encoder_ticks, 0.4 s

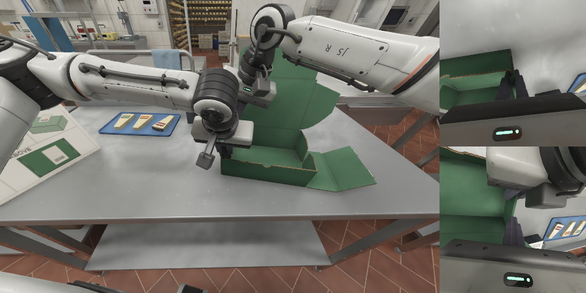R joints 105 7 -86 70 -79 81 -119, 530 73 916, 16 29 -94, -8 96 28, 0. L joints 108 28 -96 116 77 -84 91, 477 70 857, 47 1 -88, -2 100 0, 12. Torso joints 195. Base. Head 13 41. Camera 149 17 1173, 74 16 -66, 22 -98 0
3240,2125,1072,2845,1146,2975,699,0,3274,2361,951,3362,2925,1088,3078,12,195,0,0,2048,2191,2518

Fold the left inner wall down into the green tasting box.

3220,2119,1053,2842,1137,2968,699,0,3271,2364,951,3356,2933,1088,3067,12,193,0,0,2048,2191,2518
